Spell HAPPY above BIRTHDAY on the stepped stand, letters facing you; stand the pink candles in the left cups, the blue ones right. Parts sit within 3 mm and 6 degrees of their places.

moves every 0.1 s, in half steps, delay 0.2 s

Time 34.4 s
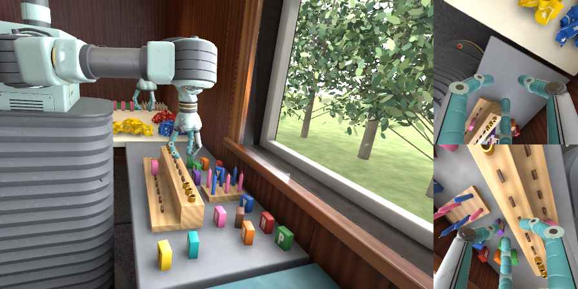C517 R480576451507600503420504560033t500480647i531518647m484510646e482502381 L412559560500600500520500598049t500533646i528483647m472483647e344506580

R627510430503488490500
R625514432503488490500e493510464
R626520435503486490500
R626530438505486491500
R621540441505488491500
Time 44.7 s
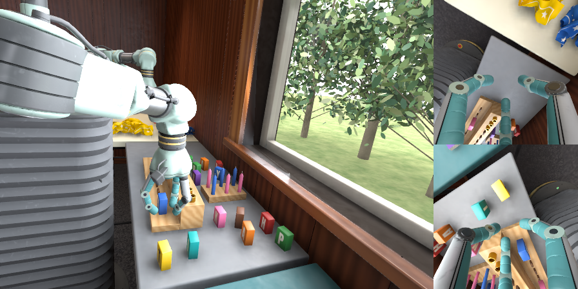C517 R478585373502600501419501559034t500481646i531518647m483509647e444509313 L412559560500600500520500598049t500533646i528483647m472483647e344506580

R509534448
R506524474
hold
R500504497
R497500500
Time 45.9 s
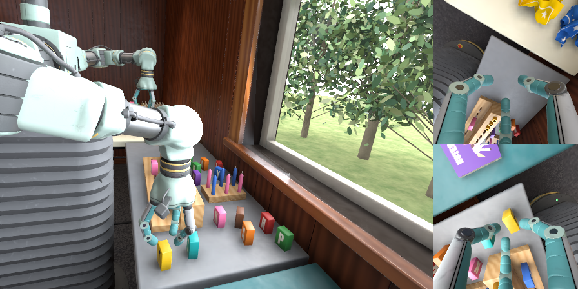C517 R480592363500600500417500555034t500481646i531518647m483509647e439511309 L412559560500600500520500598049t500533646i528483647m472483647e344506580

R497528500
R497532500
R497530500
R497524500
R498514499
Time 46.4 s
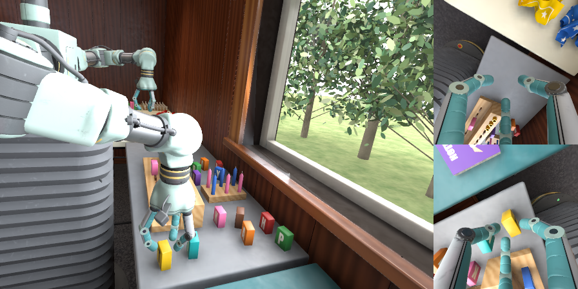C517 R480597363500600500417500555034t500481646i531518647m483509647e441512310 L412559560500600500520500598049t500533646i528483647m472483647e344506580

hold
hold
hold
hold
Rt500505500i497498501m505498499
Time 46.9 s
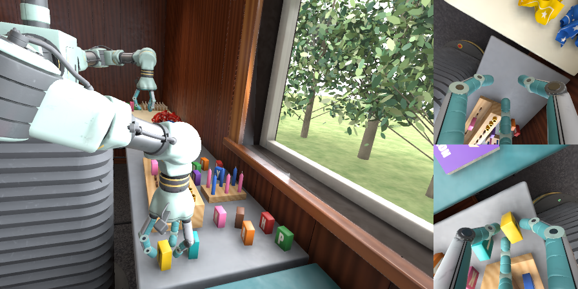C517 R480599363500600500417500555034t500481646i531518647m483509647e441513311 L412559560500600500520500598049t500533646i528483647m472483647e344506580

hold
Rt500505500i496498501m504498500
Ri495497500
Ri495497500
Ri495497500
Ri495497500
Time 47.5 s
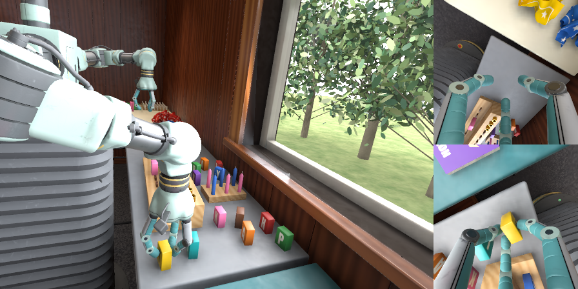C517 R480599363500600500417500555022t500486646i526515648m488507647e441513311 L412559560500600500520500598049t500533646i528483647m472483647e344506580

Ri494497499m501500499
Rt500500501i494497499
Rm502500499
Rm503501499
Rt500502500m504501499
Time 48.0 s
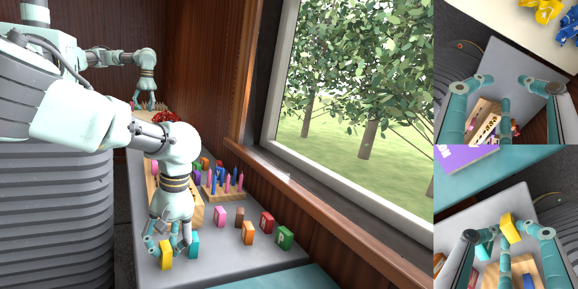C517 R480599363500600500417500555021t500486647i524514649m487506647e441513311 L412559560500600500520500598049t500533646i528483647m472483647e344506580

Rt500502499m505502499
hold
R499494502
R499472502
R496444507
R489416530500502500500
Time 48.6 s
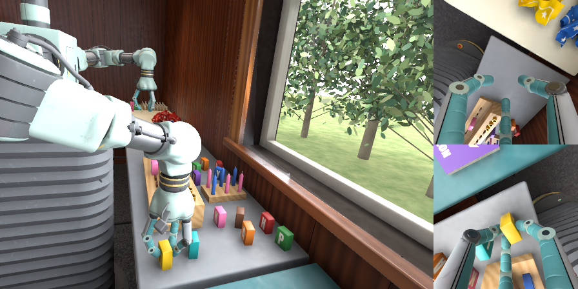C517 R480599363500600500417500555021t500487647i524514649m489507647e441513311 L412559560500600500520500598049t500533646i528483647m472483647e344506580

R479402560
R471410592499504502500e552468537
R465426616499506502500e577460558
R462446629e593462576
R458462636499506502500e602464593
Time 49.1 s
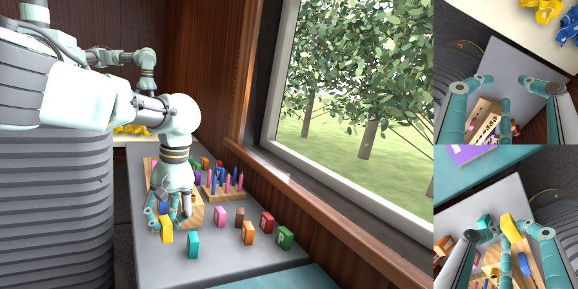C517 R477584373500600500418500557021t500487647i524514649m489508647e446508314 L412559560500600500520500598049t500533646i528483647m472483647e344506580

R456474640502506501500e602472606
R455484641502506501500
R453490643502506501500
R453496643500506503500
R453502643500506503500
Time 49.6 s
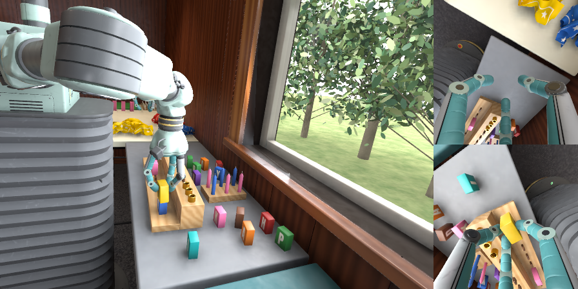C517 R469577400500600499420500560021t500487647i524514649m489508647e466503335 L412559560500600500520500598049t500533646i528483647m472483647e344506580

R453506643502506501500
R455510641502506501500e559514662
R455516641502506501500
R456522640502506501500
R457530635502506501500
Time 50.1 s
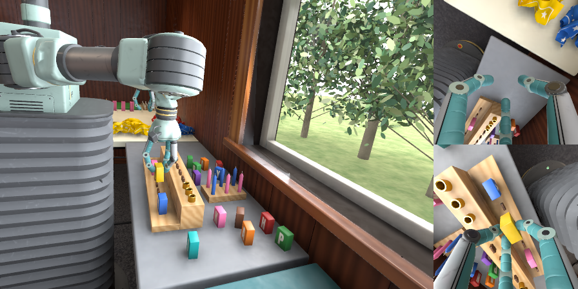C517 R461579429499600499423500563021t500487647i524514649m489508647e480504367 L412559560500600500520500598049t500533646i528483647m472483647e344506580

R463538615
R471542590502504501500
R481536554
R490526525
R496514507
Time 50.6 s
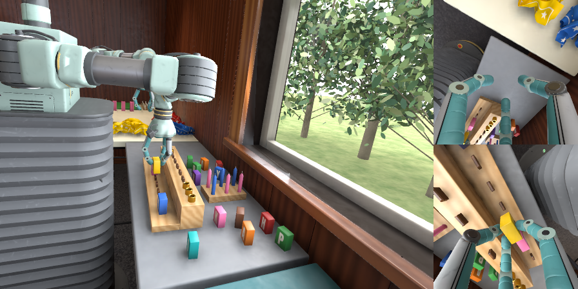C517 R453586453497600499425499566021t500487647i524514649m489508647e483512392 L412559560500600500520500598049t500533646i528483647m472483647e344506580

hold
hold
hold
hold
R500506497
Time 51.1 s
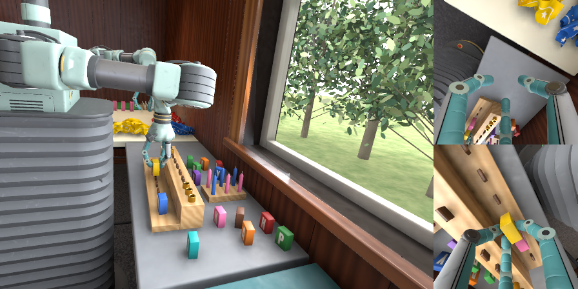C517 R453588455497600499425499566021t500487647i524514649m489508647e483514393 L412559560500600500520500598049t500533646i528483647m472483647e344506580

R498514496501502498500
R498522496
R498524496
R500524497
R500520497
R498514499
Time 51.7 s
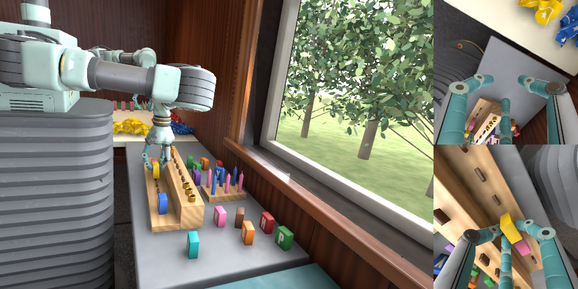C517 R453591455498600500426499567021t500487647i524514649m489508647e482516393 L412559560500600500520500598049t500533646i528483647m472483647e344506580

hold
hold
hold
Rt500495500i505503500m496502500
Rt500496499
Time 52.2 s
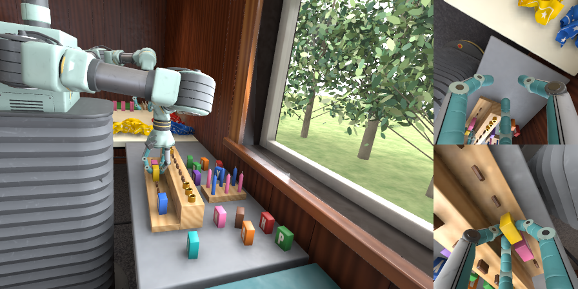C517 R453594455498600500426499567020t500487647i524514649m489507647e482518393 L412559560500600500520500598049t500533646i528483647m472483647e344506580

Rt500496499
Rt500496500i504502500m496503500
Rt500498501i502501499m498501500
hold
Ri501501499
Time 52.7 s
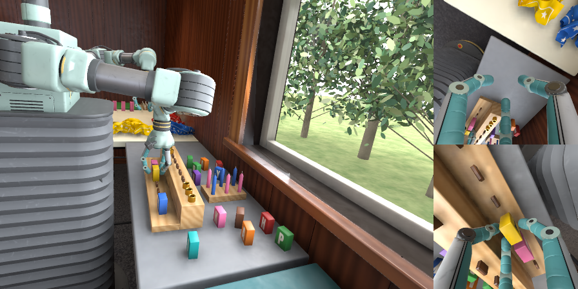C517 R453595455498600500426499567033t500480647i530517649m484510646e482518394 L412559560500600500520500598049t500533646i528483647m472483647e344506580

Ri501501499
hold
Ri500500499
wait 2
R500476497
R501456498
R501436498e502452501
R507432495
R531434478500500497500
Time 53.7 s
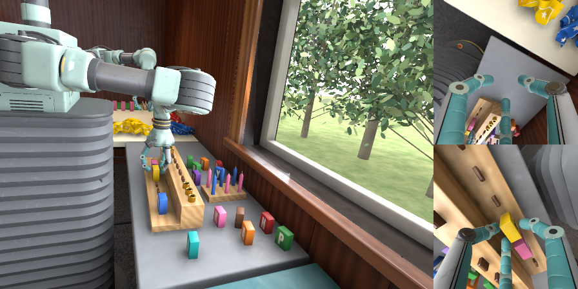C517 R453591455498600500426499567033t500481647i531518647m484510646e483515393 L412559560500600500520500598049t500533646i528483647m472483647e344506580

R560442461501500496500
R590458444502500494500
R608472434502500494500
R618484428502500491500
R622488427502500491500
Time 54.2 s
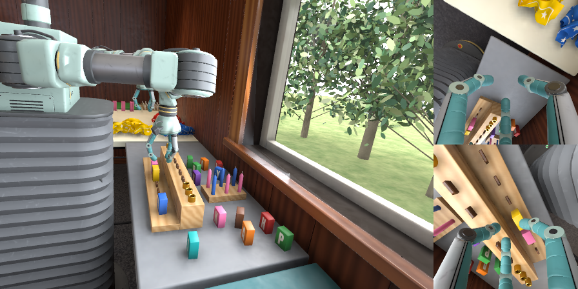C517 R460580451500600500426500567033t500481647i531518647m484510646e483507386 L412559560500600500520500598049t500533646i528483647m472483647e344506580

R622494427502498491500
R623498425502498491500
R623500425503498490500
R623502425503500490500
R622504424503500490500
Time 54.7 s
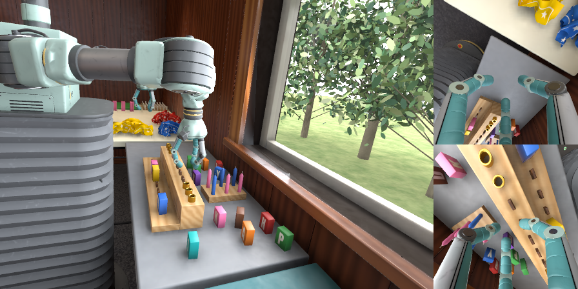C517 R487579436505600502425503566033t500481647i531518647m484510646e480504365 L412559560500600500520500598049t500533646i528483647m472483647e344506580

R622506424502500491500e488500461
R622510424502500491500
R623510425503500490500
R622514427503500490500
R620518425503500490500
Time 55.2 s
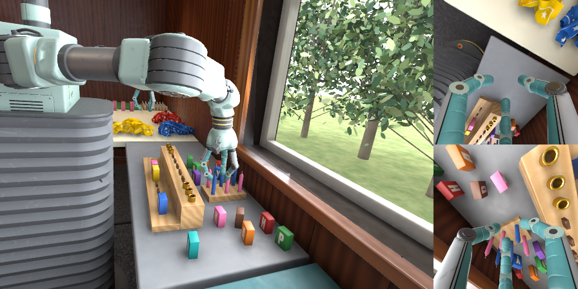C517 R512580421511599504425506566033t500481647i531518647m484510646e477504356 L412559560500600500520500598049t500533646i528483647m472483647e344506580

R620522425502500488500
R616526427
R599534439502498491500
R578536452
R545532470
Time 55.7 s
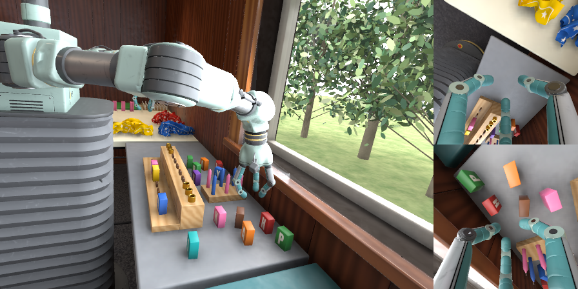C517 R535584409516598506426509566033t500481647i531518647m484510646e477508356 L412559560500600500520500598049t500533646i528483647m472483647e344506580

R523524485501500496500
hold
hold
hold
hold
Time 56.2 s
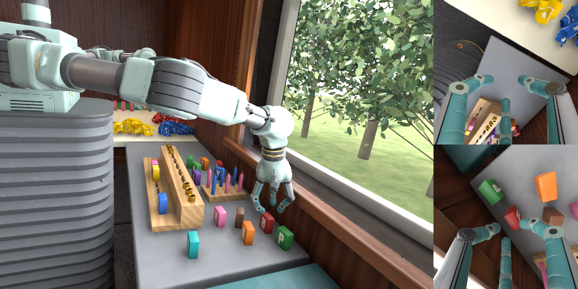C517 R545590403519598507425510566033t500481647i531518647m484510646e478514359 L412559560500600500520500598049t500533646i528483647m472483647e344506580

hold
R497512497
R497524497
R497536497
R497538500
R497534500
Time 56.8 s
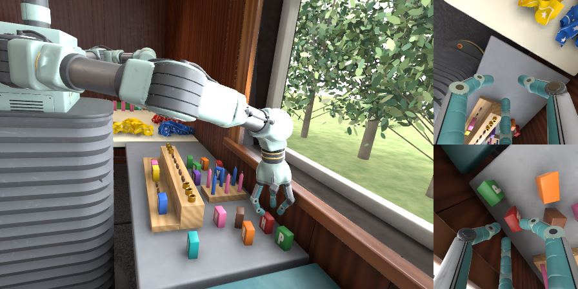C517 R545593403520598507425511566033t500481647i531518647m484510646e478516359 L412559560500600500520500598049t500533646i528483647m472483647e344506580

R497526500
hold
hold
R498500499
hold
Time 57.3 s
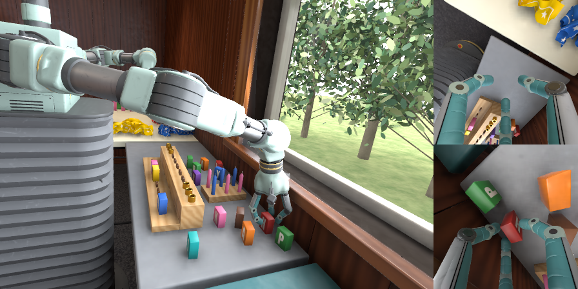C517 R545599403519598507425510566033t500481647i531518647m484510646e478519360 L412559560500600500520500598049t500533646i528483647m472483647e344506580

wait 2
Rt500506499i497498501m503497500
hold
Rt500504500i496498501m504498500
Ri495497500m503499500
Ri495497500
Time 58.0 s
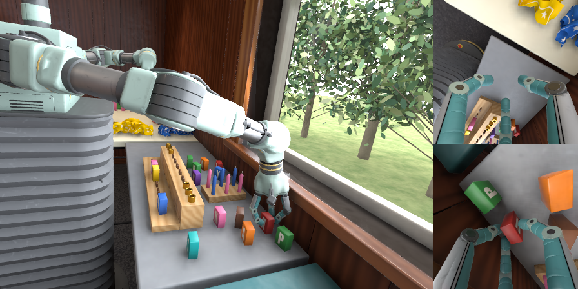C517 R545599403520598507425510566025t500486646i528516648m486508647e478519360 L412559560500600500520500598049t500533646i528483647m472483647e344506580

Ri494497500
Rm501499500
Rt500501500i494497499m502499500
Rt500502499m504499499
Rt500503498
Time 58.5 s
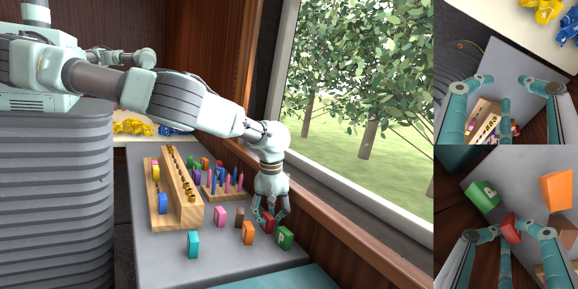C517 R545599403520598507425510566022t500486647i525514649m487506647e478519360 L412559560500600500520500598049t500533646i528483647m472483647e344506580

Rm505500498
Rt500503498m505501497
hold
hold
R497472500
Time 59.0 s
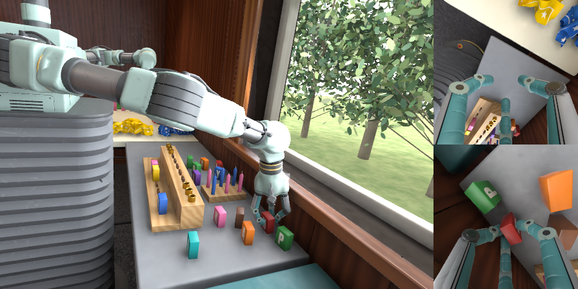C517 R545599403520598507425510566019t500488645i525515649m490506645e478519360 L412559560500600500520500598049t500533646i528483647m472483647e344506580

R489446504
R465422515499502502500
R432416530498502506500
R406420539496500507500
R390428550498500509500
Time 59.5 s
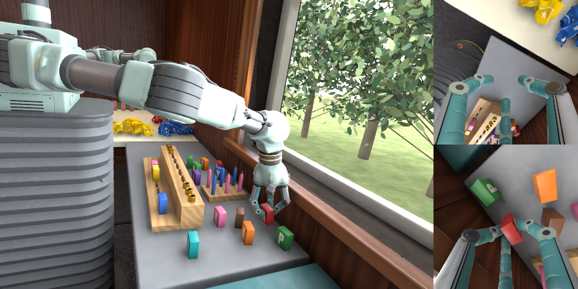C517 R541590405519598506426510566019t500488645i525515649m490506645e477513357 L412559560500600500520500598049t500533646i528483647m472483647e344506580

R383438552498500509500
R379448553498500509500
R376454554498500509500e499462504
R375460555496500507500
R372464556498500509500
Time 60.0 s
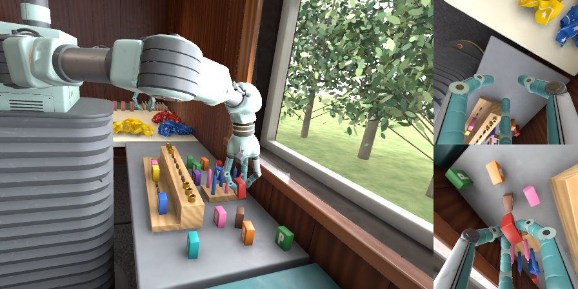C517 R518578415514599505425507566019t500488645i525515649m490506645e476504353 L412559560500600500520500598049t500533646i528483647m472483647e344506580

R371468557498500509500
R372474558498500509500
R371480557498500509500
R371488557498502509500
R369494559498502509500
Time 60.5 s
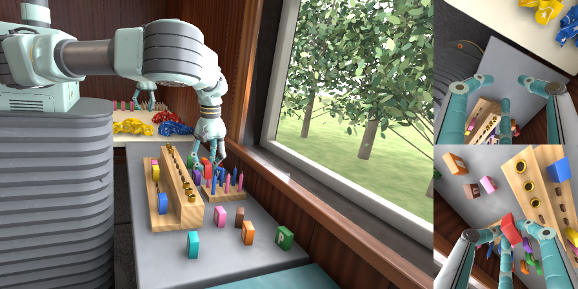C517 R493572427509600503425505566019t500488645i525515649m490506645e477499357 L412559560500600500520500598049t500533646i528483647m472483647e344506580

R371506557498500509500
R374520557498500509500
R383544552498500509500
R395564546498500509500e519550585
R422576532
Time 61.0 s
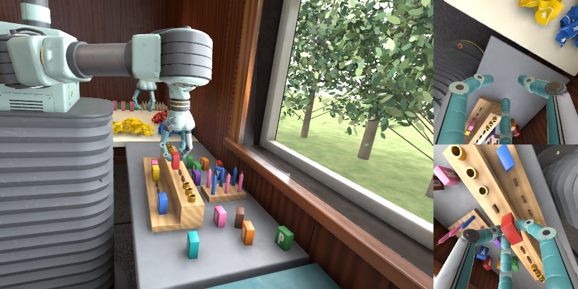C517 R468575439504600501425502567019t500488645i525515649m490506645e481502371 L412559560500600500520500598049t500533646i528483647m472483647e344506580

R451574519499500504500
R474558507
R489538501500500503500
hold
hold
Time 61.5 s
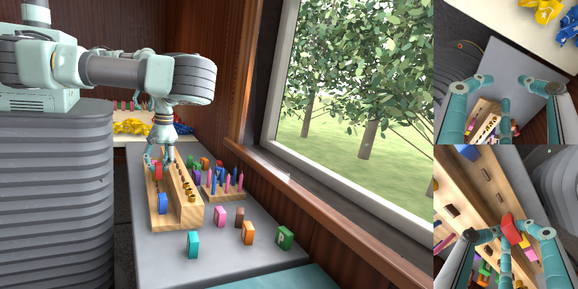C517 R457588443500600500425501567019t500488645i525515649m490506645e483511380 L412559560500600500520500598049t500533646i528483647m472483647e344506580

R498500499
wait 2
R498500496500500497500
R498504493499500494500
R498508493
R498512493
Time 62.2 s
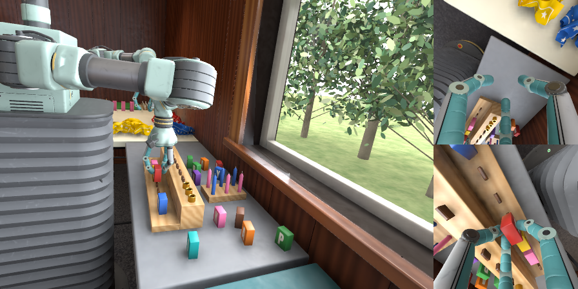C517 R457589443500600500425501567019t500488645i525515649m490506645e483512381 L412559560500600500520500598049t500533646i528483647m472483647e344506580

R498518496
R498522496
R500524497
R500520497
R498514499
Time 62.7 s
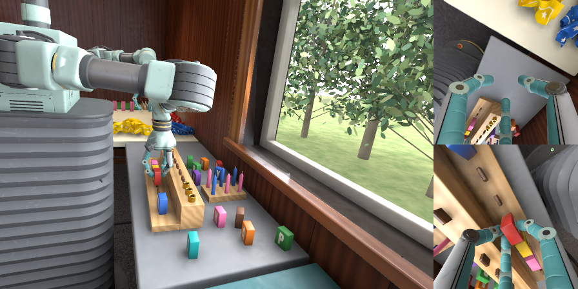C517 R457593443502600499425502567019t500488645i525515649m490506645e482515381 L412559560500600500520500598049t500533646i528483647m472483647e344506580

hold
hold
hold
Rt500495500i505503500m496502500
Rt500495499
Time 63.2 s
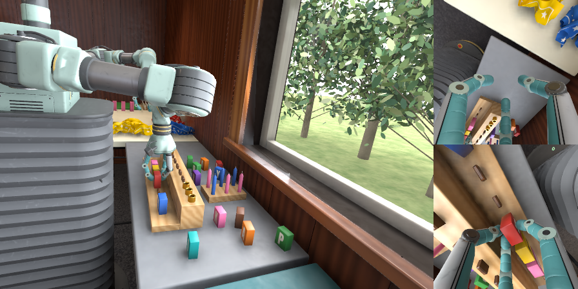C517 R457595443502600499425502567019t500488645i525514649m490506645e482516381 L412559560500600500520500598049t500533646i528483647m472483647e344506580

Rt500495499
Rt500496500i504502500m497502500
Rt500498502i502501499m495503501
Rt500499502m497502501
Rm498501501
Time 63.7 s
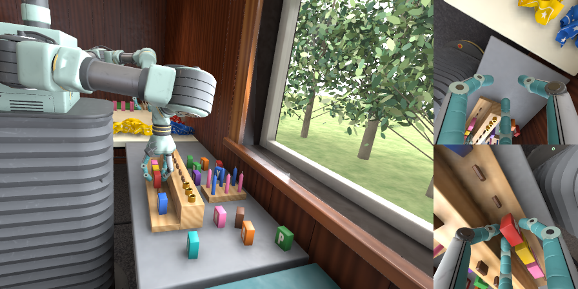C517 R457595443502600499425502567031t500482644i531518649m486508645e482516381 L412559560500600500520500598049t500533646i528483647m472483647e344506580

Ri500500498m500500501
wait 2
R500476497
R500456497
R500438497
R504434495
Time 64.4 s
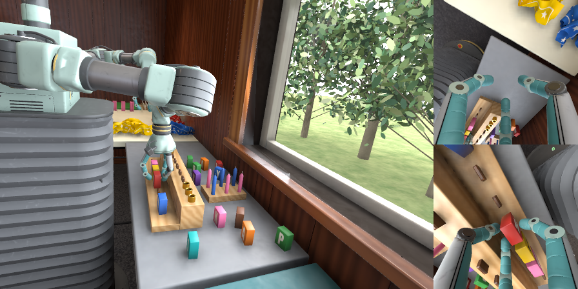C517 R457594443502600500425502567033t500481646i531518646m483510646e482516381 L412559560500600500520500598049t500533646i528483647m472483647e344506580

R523434485500504500500
R547440471500510500500
R578452455500514500500e489458429
R601468443499518502500e485468421
R616482434499520502500e482478418
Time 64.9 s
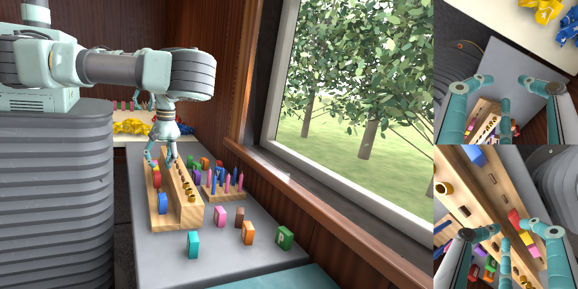C517 R463581440502600499428502569033t500481646i531518646m483510646e482506374 L412559560500600500520500598049t500533646i528483647m472483647e344506580

R621492431500522500500e481492425
R622498429500522500500e482498436
R622502429500522500500e483502442
R622506429502522501500e486504457
R622510429500522500500
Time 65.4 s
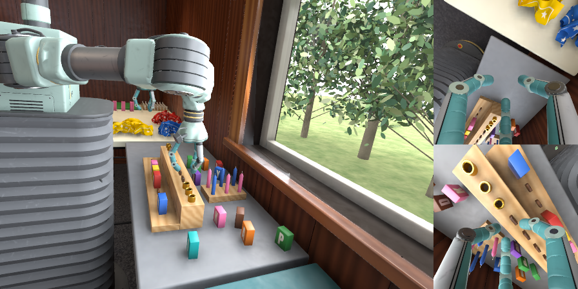C517 R485579428501600499438502578033t500481646i531518646m483510646e479504361 L412559560500600500520500598049t500533646i528483647m472483647e344506580

R624514431500522500500
R622518429500522500500
R621526431501522498500
R614532433501522498500
R597538445501518498500
